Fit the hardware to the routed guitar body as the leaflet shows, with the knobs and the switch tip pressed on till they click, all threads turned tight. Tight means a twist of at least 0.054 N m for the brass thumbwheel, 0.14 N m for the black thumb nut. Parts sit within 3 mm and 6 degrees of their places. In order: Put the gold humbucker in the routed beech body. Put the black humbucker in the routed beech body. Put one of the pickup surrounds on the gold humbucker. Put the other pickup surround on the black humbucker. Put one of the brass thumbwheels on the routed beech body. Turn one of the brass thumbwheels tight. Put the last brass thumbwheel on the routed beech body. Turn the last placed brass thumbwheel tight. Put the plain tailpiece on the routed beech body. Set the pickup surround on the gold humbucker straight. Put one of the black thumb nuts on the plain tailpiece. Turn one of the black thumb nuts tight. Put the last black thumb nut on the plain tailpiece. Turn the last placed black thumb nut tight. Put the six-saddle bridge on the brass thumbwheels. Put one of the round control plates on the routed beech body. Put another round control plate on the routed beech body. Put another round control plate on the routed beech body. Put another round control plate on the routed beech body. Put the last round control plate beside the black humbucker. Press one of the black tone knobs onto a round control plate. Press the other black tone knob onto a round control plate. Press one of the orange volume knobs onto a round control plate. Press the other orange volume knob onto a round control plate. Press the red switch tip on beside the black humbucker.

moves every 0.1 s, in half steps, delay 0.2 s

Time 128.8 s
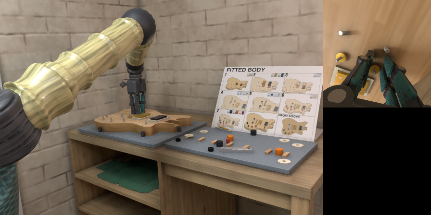C511 R466571613500600500539500592024e483482497

R502502487500392500500e530520486
R504504486500394500500e529522488
R505504489500406500500e525522490
R505504492500422500500e520516492
R503502495500450500500e512512496
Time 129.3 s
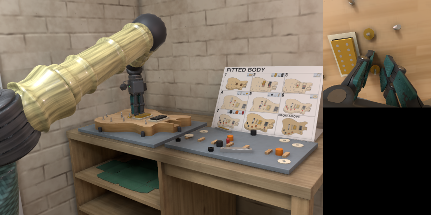C511 R466572609501600500442500582024e491488494

R501500498500482500491
hold
hold
hold
hold
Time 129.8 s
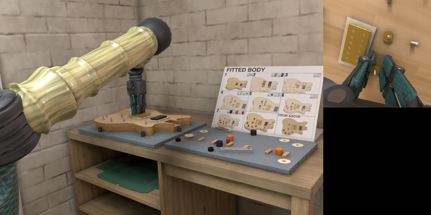C511 R467572609500600500421500561019e493489494

R498500503500532500500
R493500507500576500500
R492500512500600500500e475482512
R494500513500606500500e475484512
R498500513500606500500e472482513
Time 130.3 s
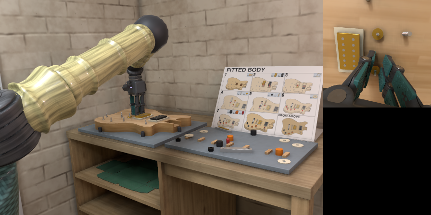C511 R466572610501600500458501591019e489486495

R500500514500608500500e470482514
R503500514500610500500e470482514
R506500513501610498500e471482512
R508500513501610498500
R511500509500612500500
